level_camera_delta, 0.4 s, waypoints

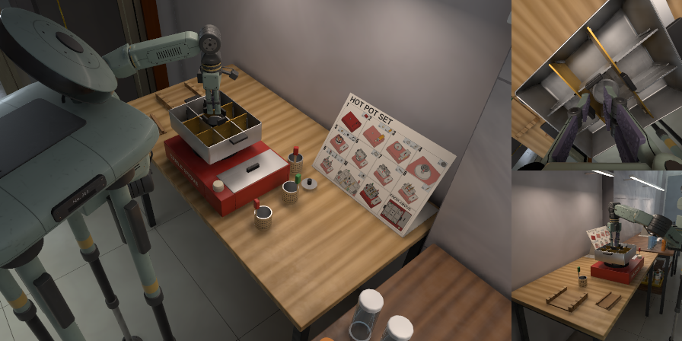R -141 844 1224, -1 100 0, -3 0 -100, 22. Base. Camera 1080, 0 68 73, 100 0 0

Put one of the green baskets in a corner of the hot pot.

R494455534500510500508 B500501500
